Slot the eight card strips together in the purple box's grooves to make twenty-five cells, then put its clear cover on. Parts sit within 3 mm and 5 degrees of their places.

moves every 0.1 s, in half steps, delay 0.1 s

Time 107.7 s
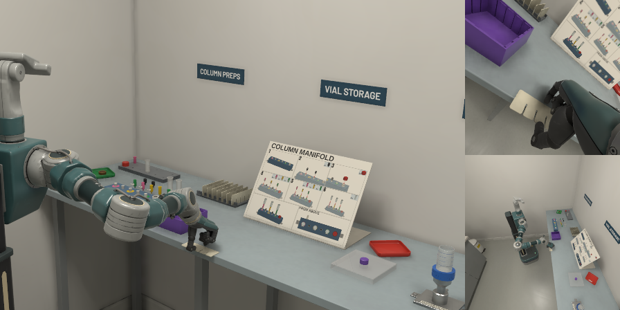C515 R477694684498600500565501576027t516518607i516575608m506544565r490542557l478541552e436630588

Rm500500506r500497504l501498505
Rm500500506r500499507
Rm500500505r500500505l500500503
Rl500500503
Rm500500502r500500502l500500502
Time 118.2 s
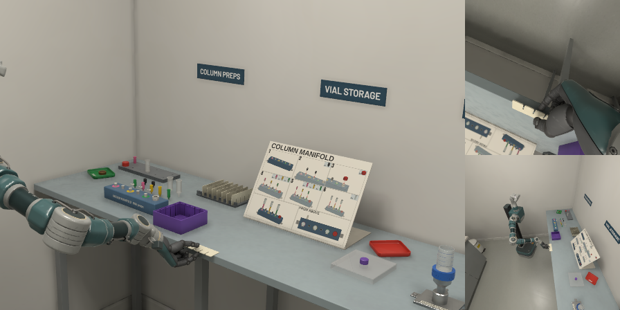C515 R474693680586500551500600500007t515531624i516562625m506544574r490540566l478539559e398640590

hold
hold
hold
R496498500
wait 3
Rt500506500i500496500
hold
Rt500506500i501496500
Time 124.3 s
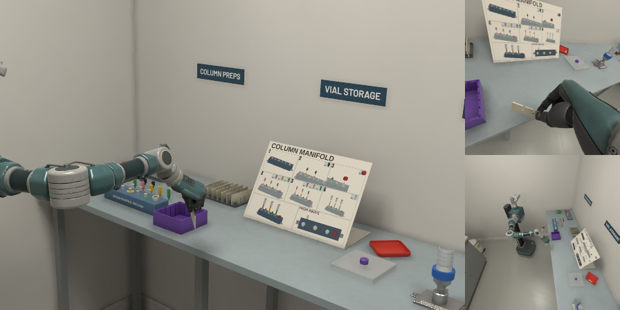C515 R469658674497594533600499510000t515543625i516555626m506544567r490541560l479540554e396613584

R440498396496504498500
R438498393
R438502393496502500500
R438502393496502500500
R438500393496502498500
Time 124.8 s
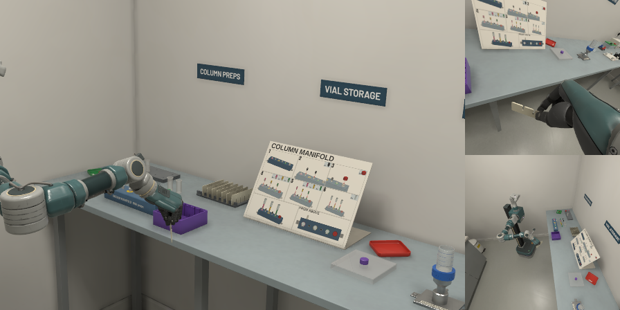C515 R453658645500595531600497507000t515543625i516555626m506544567r490541560l479540554e373621563

R438500393496504498500e392544451
R440502396e391550461
R445502404498502500500
R450500415496502500500
R462500438
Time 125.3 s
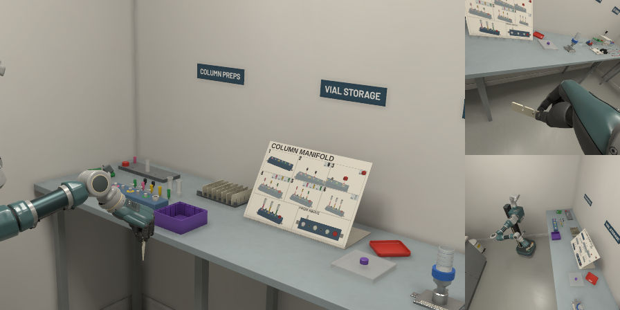C515 R438659618503596529600496504000t515543625i516555626m506544567r490541560l479540554e345632553

R476500461
R490500483
hold
hold
R500498502
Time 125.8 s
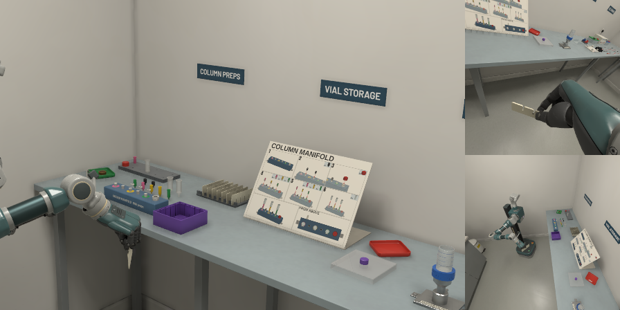C515 R434659610503596528600496504000t515543625i516555626m506544567r490541560l479540554e339633553

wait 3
R500498502
hold
hold
R500500502
hold
B501500503
B504499511
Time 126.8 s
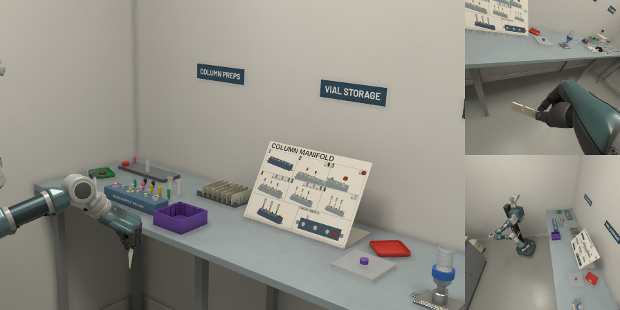C515 R434659610503596528600496504000t515543625i516555626m506544567r490541560l479540554e340633553

B509499523
R502500504 B514499535
B518499546
B521499556
B524499564
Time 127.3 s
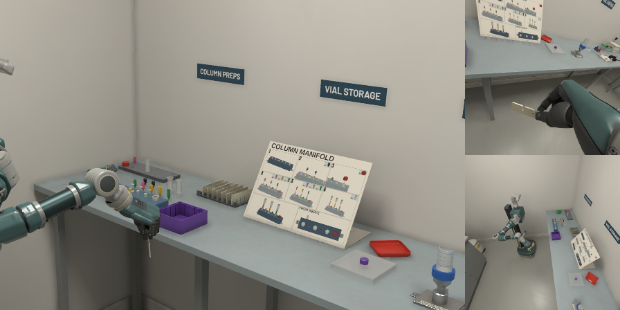C515 R449659638498596528598496521000t515543625i516555626m506544567r490541560l479540554e362633564

B526499570
B528499574
B529499576
B530499577
B529499576
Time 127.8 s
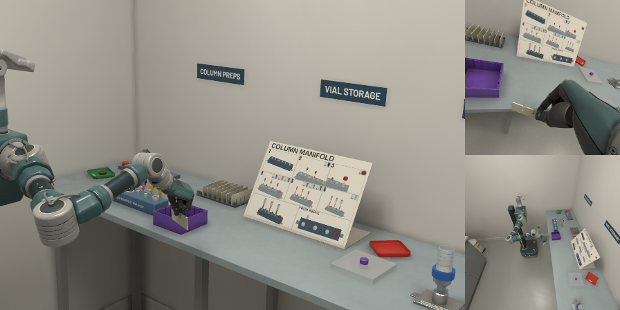C515 R464659691490596526588496547000t515543625i516555626m506544567r490541560l479540554e400633594

B528499573
R496498500500502498500 B525499568
B523499561
B520499553
B516499543
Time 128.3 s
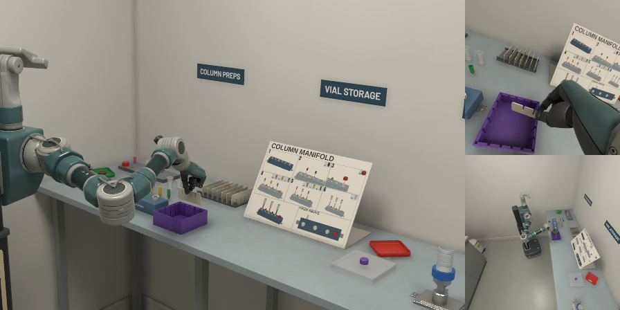C515 R464659732486596524576495565000t515543625i516555626m506544567r490541560l479540554e426633629

B512499532
B508499520
B503500509
hold
hold
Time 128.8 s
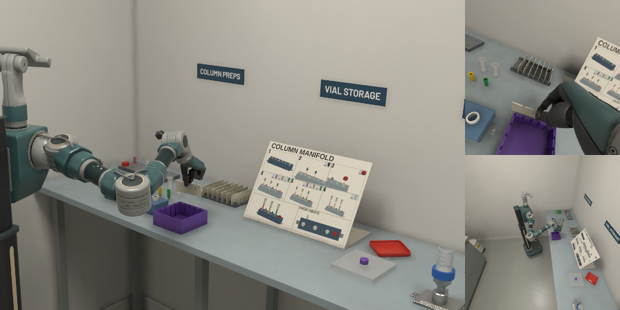C515 R462659745484596523572495570000t515543625i516555626m506544567r490541560l479540554e431633639

hold
hold
R500518496498498502500
R499534490498494504500
R499542486495494506500
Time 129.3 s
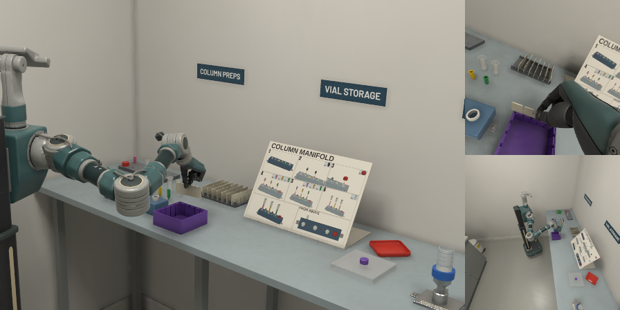C515 R462662744482596522570497571000t515543625i516555626m506544567r490541560l479540554e430633638

R501538486495494506500
R501526490
R498514496500498502500
R498514498500498500500e498506500
R498516500e498508500
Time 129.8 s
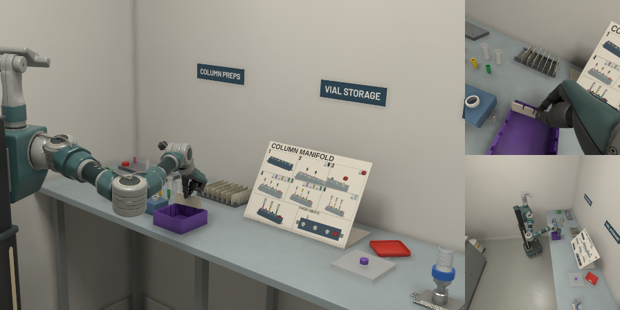C515 R463669742478596519568501574000t515543625i516555626m506544567r490541560l479540554e429633637

R496510504
R493504505
R496508502504500504500
R500512498505500507500
R502508496504502504500
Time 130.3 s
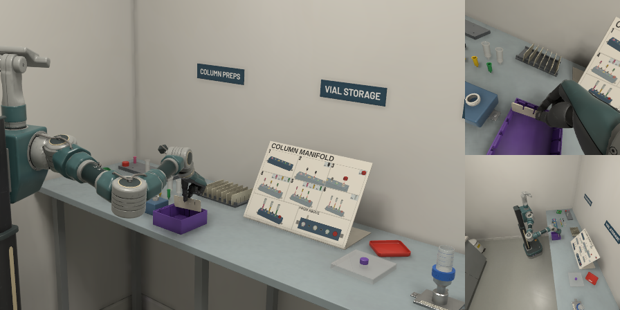C515 R463672742476595521568501574000t515543625i516555626m506544567r490541560l479540554e429634636

R498502500502500502500
hold
hold
hold
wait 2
R496500500
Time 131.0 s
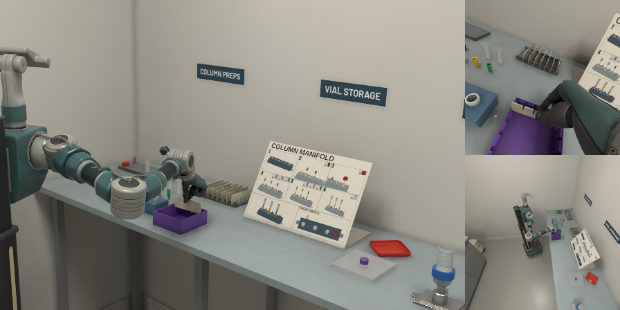C515 R463673742475594522568501574000t515543625i516555626m506544567r490541560l479540554e428634636

hold
hold
hold
R498512498502500502500
R500526496504498504500
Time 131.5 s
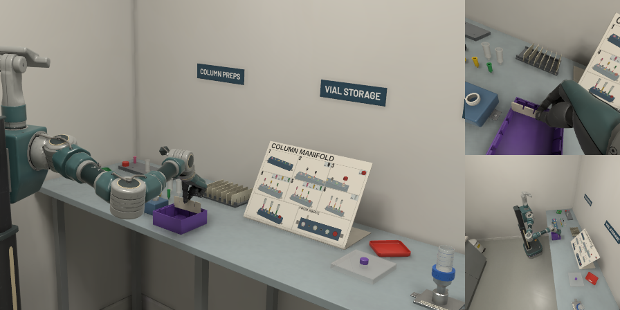C515 R462674742474594522568501574000t515543625i516555626m506544567r490541560l479540554e428634636

R500536498e496506498
R498536500e498506500
R498528500e500506502
R498520500
R498510500
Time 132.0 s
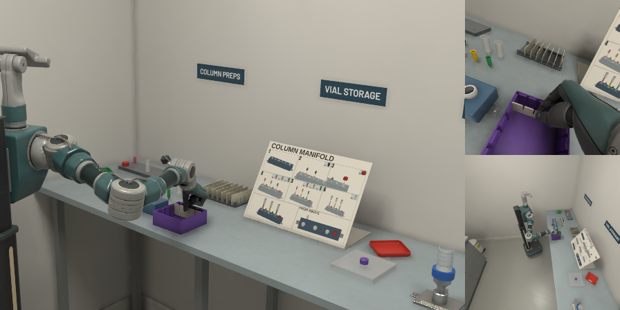C515 R462682741473593523567501574000t515543625i516555626m506544567r490541560l479540554e427636636

hold
hold
Rt501504499i501496499
R498496500t500499500i500499500
R498488500i500501500
R498478502t500498500i500501500
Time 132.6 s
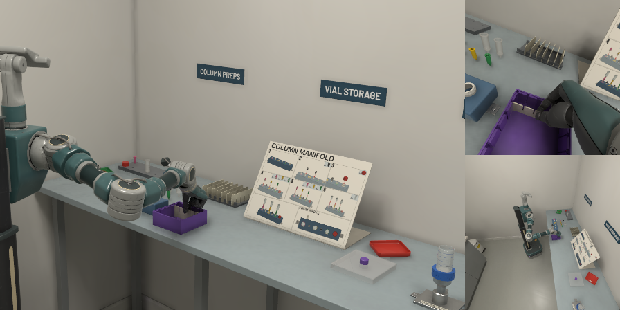C515 R462682741473593523567501574000t515542625i516556626m506544567r490541560l479540554e427635635

R498466502t500498500i500502500
R498456504t500497500i499503500
R501446512500508500500t500493499i499505499m500500502r500500502l500500502e511500513
R505442527500516500500t500494499i499502499r500498503l500499504
R515456554500532500500t500496499m500500502r500498503
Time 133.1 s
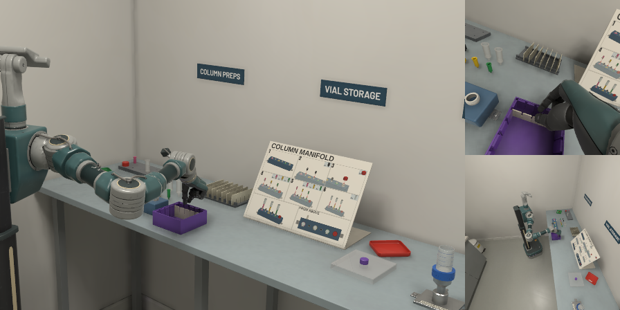C515 R463671743474593524570501571000t515536625i516560626m506544568r490541561l479540555e430634638

R525478577498548500500m500500502r500499503l501499503
R529490591498556500500m500500502l500500502e564468583
R529496593500558500500m500500502l500500502e563466597
R529498593500558498500i500499500m500500502r500501501e557462610
R527500591500558498500m500500502r500501501
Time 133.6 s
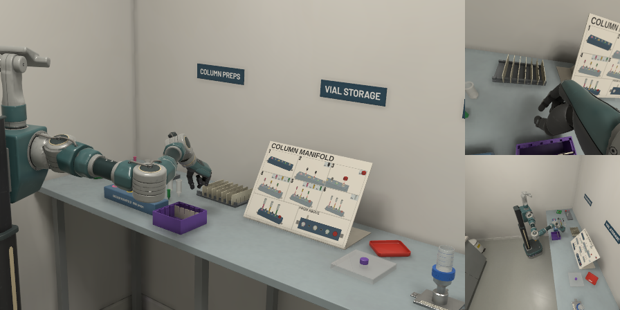C515 R471666765487594532594502533003t515534624i516560625m506544571r490539564l478539559e446625661

R527498591500558498500m500500502r500501501
R525500589500558500500m500500502r500500501
R525500589500558500500m500500502
R527500591500558500500
R527500591500558500500
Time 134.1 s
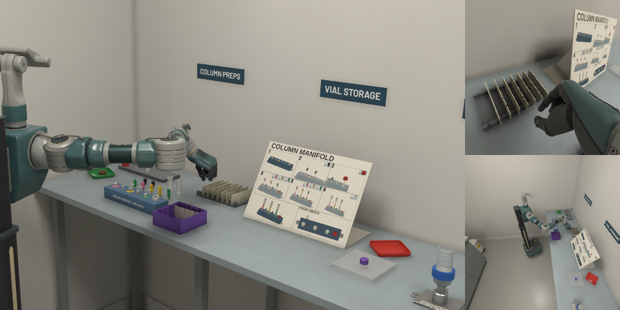C515 R482667792507594533597501475002t515534624i516559625m506544574r490540566l478539560e452613699

R525502589500558498500
R524514583500552498500
R521526572500546498500
R512534545500530498500
R504532519500514500500
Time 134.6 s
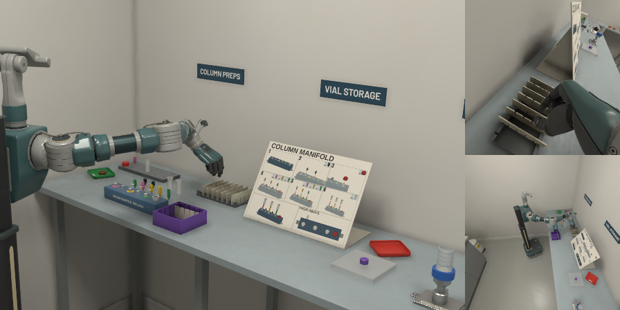C515 R488671812521594527578500437002t515534624i516559625m506544574r490540566l478539560e442615735

R502518500
hold
hold
hold
hold
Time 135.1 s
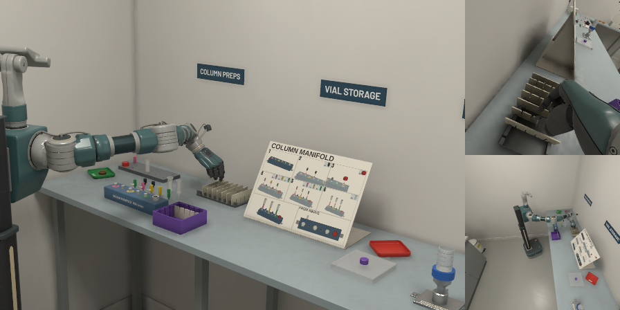C515 R489674813522594526576501435002t515534624i516559625m506544574r490540566l478539560e441616736

hold
R498496498
R498496496
hold
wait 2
R496512500500500498500
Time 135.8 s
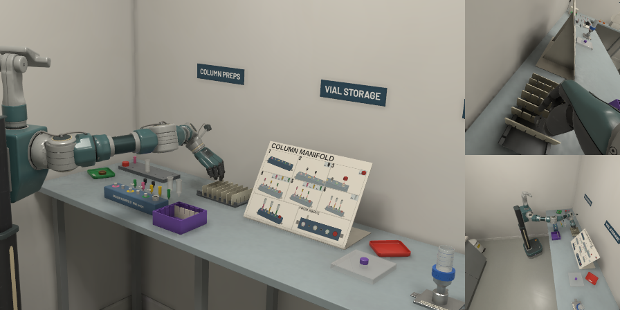C515 R489674812522594526576501435002t515534624i516559625m506544574r490540566l478539560e441616736

R494524501
R494530501
R496526500
R496516498
hold
